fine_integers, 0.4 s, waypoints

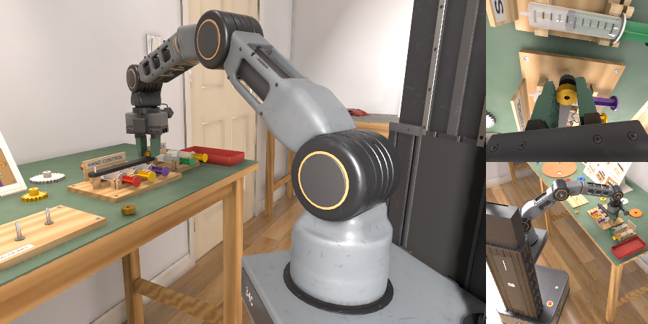R 314 -525 67, 0 0 -100, -90 43 0, 25. Base. Camera 325 390 259, -28 -93 -24, -96 28 1
31443,-52473,6699,-16701,26605,38,2524,0,0,0

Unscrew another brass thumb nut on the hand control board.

31445,-52483,6792,-24468,19709,40,4024,5,0,4
